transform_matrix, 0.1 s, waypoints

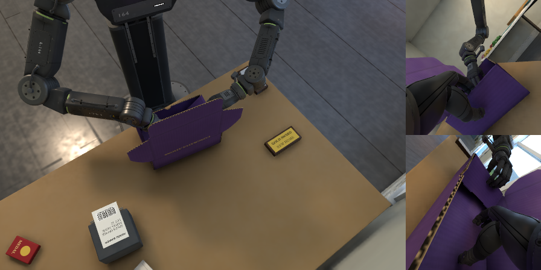R 448 -50 14, 21 -4 -98, 26 96 2, 68, tips 10 -2 104, 15 78 105, 3 80 105, -11 81 102, -23 81 90. L 430 107 63, 19 -52 -83, -4 84 -54, 32, tips 13 -16 104, 18 -61 105, 4 -61 105, -11 -63 103, -23 -65 91. Base. Camera 970 -151 1038, -43 19 -88, 38 92 1
right matrix: -0.941 0.264 0.213 0.448 0.262 0.964 -0.038 -0.050 -0.216 0.020 -0.976 0.014; gripper: 0.068; thumb: 0.010 -0.002 0.104; index: 0.015 0.078 0.105; middle: 0.003 0.080 0.105; ring: -0.011 0.081 0.102; little: -0.023 0.081 0.090
left matrix: -0.980 -0.038 0.193 0.430 -0.136 0.841 -0.523 0.107 -0.142 -0.539 -0.830 0.063; gripper: 0.032; thumb: 0.013 -0.016 0.104; index: 0.018 -0.061 0.105; middle: 0.004 -0.061 0.105; ring: -0.011 -0.063 0.103; little: -0.023 -0.065 0.091
base: 0.000 0.000 0.000

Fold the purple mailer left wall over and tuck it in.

right matrix: -0.943 0.265 0.203 0.448 0.259 0.964 -0.056 -0.050 -0.211 0.000 -0.978 0.004; thumb: 0.013 0.000 0.105; index: 0.018 0.080 0.105; little: -0.023 0.081 0.089
left matrix: -0.981 -0.042 0.188 0.431 -0.136 0.843 -0.521 0.109 -0.136 -0.537 -0.833 0.059; gripper: 0.030; thumb: 0.013 -0.018 0.104; index: 0.018 -0.059 0.105; middle: 0.004 -0.060 0.105; ring: -0.011 -0.060 0.103; little: -0.023 -0.062 0.091
base: 0.000 0.000 -0.001
